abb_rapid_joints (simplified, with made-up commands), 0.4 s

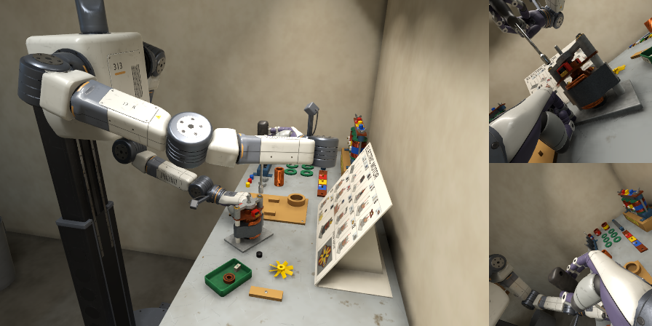R joints 68 -1 -65 30 137 -102 -12, 500 69 332, -97 19 -14, 20 98 -6, 26, tips 15 23 124, 24 64 126, 7 65 125, -10 43 56, -22 41 51. L joints -21 -4 -10 95 -12 2 4, 462 93 16, 63 -11 -77, -76 13 -64, 0, tips 21 -44 80, 17 -51 125, 6 -44 74, -10 -41 66, -22 -39 60. Torso joints 905. Base. Camera 668 -846 644, -22 89 -39, 97 24 -1
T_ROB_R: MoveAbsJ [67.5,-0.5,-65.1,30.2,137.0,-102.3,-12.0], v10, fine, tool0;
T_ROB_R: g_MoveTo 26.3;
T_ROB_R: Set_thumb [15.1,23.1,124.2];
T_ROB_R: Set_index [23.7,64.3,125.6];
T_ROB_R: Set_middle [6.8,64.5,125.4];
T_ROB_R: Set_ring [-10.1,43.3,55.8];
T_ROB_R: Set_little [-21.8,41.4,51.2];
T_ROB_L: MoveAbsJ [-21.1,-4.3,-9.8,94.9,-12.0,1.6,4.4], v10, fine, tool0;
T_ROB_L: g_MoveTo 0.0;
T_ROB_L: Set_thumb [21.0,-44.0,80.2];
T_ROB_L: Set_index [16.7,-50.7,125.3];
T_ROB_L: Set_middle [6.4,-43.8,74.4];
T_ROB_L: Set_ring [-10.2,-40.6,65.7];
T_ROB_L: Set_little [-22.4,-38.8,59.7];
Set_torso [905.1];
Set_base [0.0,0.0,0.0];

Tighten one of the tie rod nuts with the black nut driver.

T_ROB_R: MoveAbsJ [68.9,-3.5,-65.4,23.7,136.6,-105.6,-14.6], v80, fine, tool0;
T_ROB_R: g_MoveTo 10.8;
T_ROB_R: Set_thumb [16.8,47.5,117.2];
T_ROB_R: Set_index [21.4,52.3,121.4];
T_ROB_R: Set_middle [6.0,52.7,120.4];
T_ROB_R: Set_ring [-10.2,43.6,55.5];
T_ROB_R: Set_little [-21.4,41.4,51.2];
T_ROB_L: MoveAbsJ [-19.9,-4.3,-9.5,92.3,-11.9,1.4,4.4], v30, fine, tool0;
T_ROB_L: Set_thumb [21.0,-44.0,80.1];
T_ROB_L: Set_index [16.7,-51.1,124.4];
T_ROB_L: Set_middle [6.5,-43.8,74.3];
T_ROB_L: Set_ring [-10.2,-40.6,65.6];
T_ROB_L: Set_little [-22.4,-38.5,59.2];
Set_torso [904.2];
